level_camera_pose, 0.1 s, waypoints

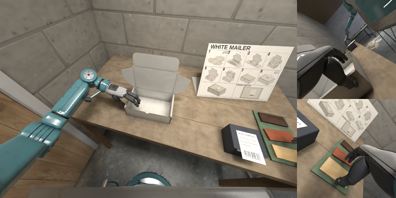R 605 453 94, 1 100 3, 30 -3 95, 67, tips 15 6 124, 21 88 125, 4 88 125. L -91 439 311, 48 87 -13, -84 50 23, 72, tips 15 -3 125, 21 -90 126, 4 -90 126. Base. Head 0 52. Camera 520, 0 78 62, 100 0 0
R651613274501600503530497595067t500500500i500500500m500500500 L477610328548587487416550523072t500500500i500500500m500500500 B500500500 E500500

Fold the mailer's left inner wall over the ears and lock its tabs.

Rm500499500 L483610322548587487416550521072t500499500 E501500
